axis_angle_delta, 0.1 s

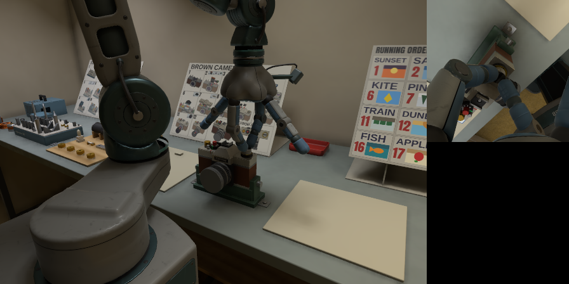R 395 -43 143, 0 0 -100, -100 10 0, 7, tips 0 -13 158, 124 0 138, 0 13 158, -124 0 138. Base. Camera -90 -313 350, 75 56 -35, 59 -81 -3

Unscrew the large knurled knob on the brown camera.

position: 0.0 0.0 -0.1; gripper: 0.0; thumb: 0.0 0.2 0.0; index: 0.0 0.0 0.1; middle: 0.0 -0.5 0.0; ring: 0.0 0.0 0.1
base: 0.0 0.0 0.0
